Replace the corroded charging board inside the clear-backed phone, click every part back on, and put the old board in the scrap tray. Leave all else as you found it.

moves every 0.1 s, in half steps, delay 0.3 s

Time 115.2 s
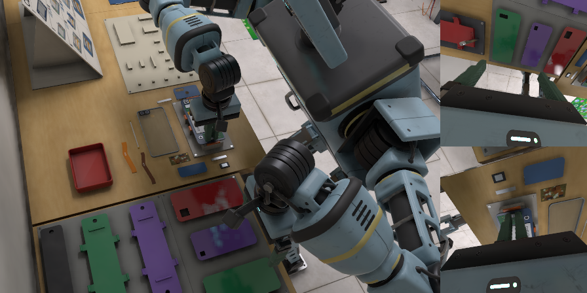C551 R516706420501600500407501463008e477647487 L536677340499600500464499593110e598652303

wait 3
R500502500500500500507
hold
R500502500501500498500
hold
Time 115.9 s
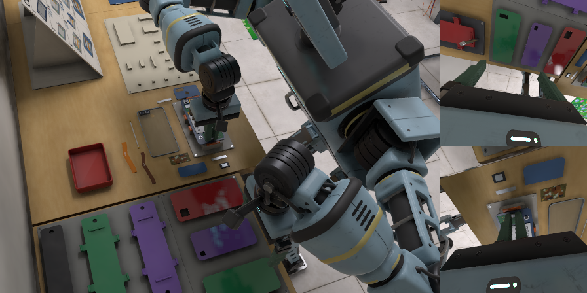C551 R516706420501600500407500463015e477647487 L536677340499600500464499593110e598652303

hold
R500500500
R500498500
R503490499494500498500
R504478495489500496500
R510470484481500494500
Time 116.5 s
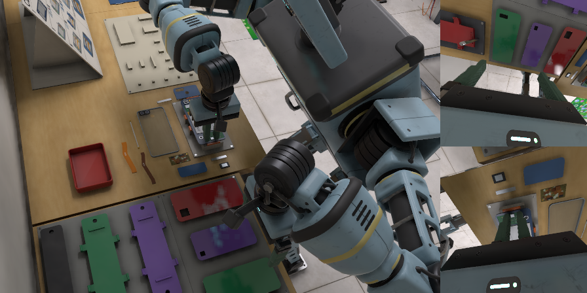C551 R516706420501600500407501463015e477647487 L536677340499600500464499593110e598652303

R517468468472500488514
R529480446468500487500
R537496434468500489500e499518483
R533518439468500489500
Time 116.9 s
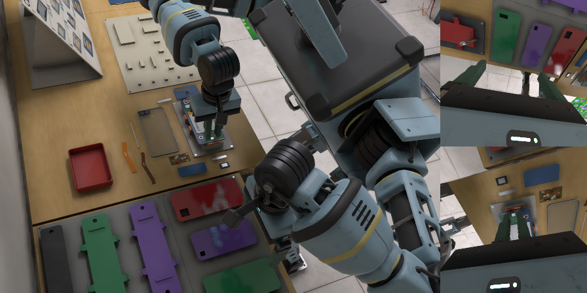C551 R517701417505599489407501463015e476647491 L536677340499600500464499593110e598652303

R523532457470500488500
R512530477482500492500
R504522493
R503514499
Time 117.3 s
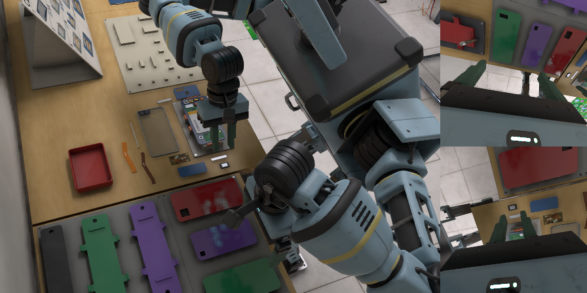C551 R524702405514593466407500462029e475655489 L536677340499600500464499593110e597653303

hold
R498502499
hold
R500502500
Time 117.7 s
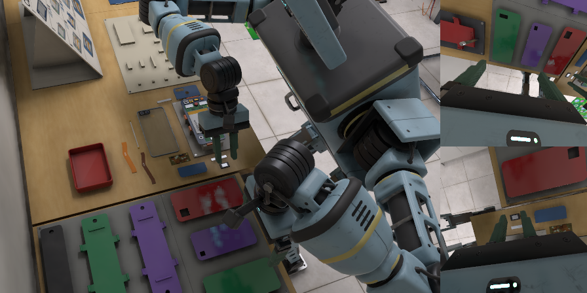C551 R526706403517591461407501462029e475658490 L536677340499600500464499593110e597653303

hold
hold
hold
hold
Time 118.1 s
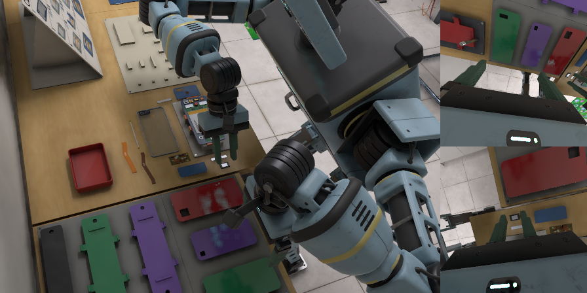C551 R526706403517591461407501462029e475658490 L536677340499600500464499593110e597653303

R500510500499500502500
R499522502
R499524502
R497518501
R500510500
R500506500
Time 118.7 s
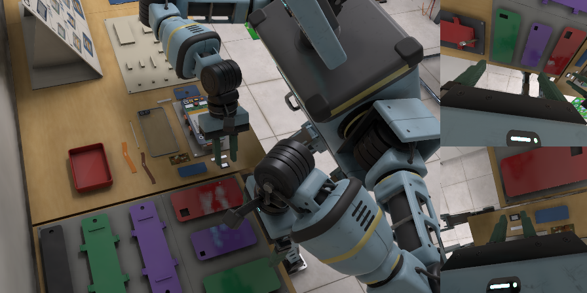C551 R525710403516591461407500462029e475660490 L536677340499600500464499593110e597653303

hold
hold
R500500500500500500490
hold
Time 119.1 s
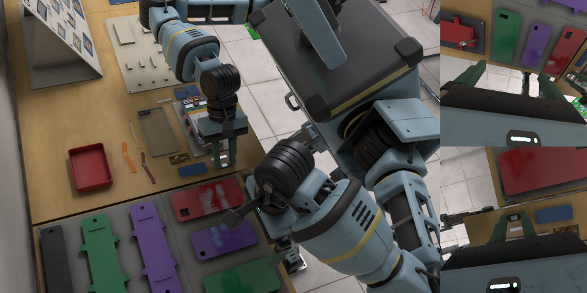C551 R525711403516591461407500462029e475661490 L536677340499600500464499593110e597653303

hold
hold
hold
hold
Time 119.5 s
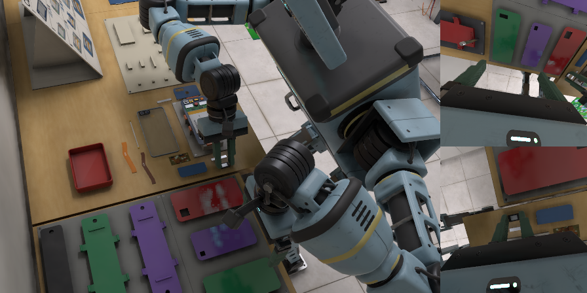C551 R525711403516591461407500462023e475661490 L536677340499600500464499593110e597653303

R500490500
R499480502
R498466512
R494454523
R487452544
R483462564500502500500e497476571
R481480568e499486578
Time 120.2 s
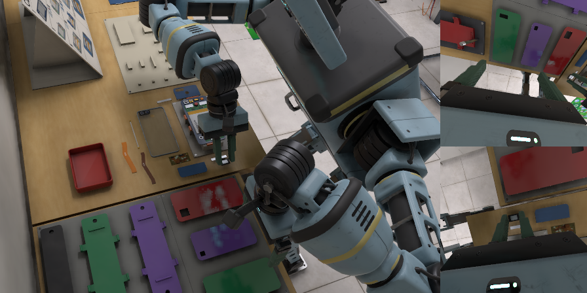C551 R525706405516591461407500463023e475657493 L536677340499600500464499593110e597653303

R485500558
R490510537
R495512515
R501510504
